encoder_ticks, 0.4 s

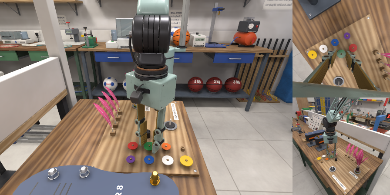R joints 4 59 73 0 47 33, 987 -72 37, 0 0 -100, -60 -80 0, 42. Torso joints 167. Camera 1383 -77 411, -89 -1 -46, -2 100 0
2096,2720,2882,2045,2588,2422,42,167

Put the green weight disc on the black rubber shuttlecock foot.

2096,2716,2885,2045,2588,2422,29,167
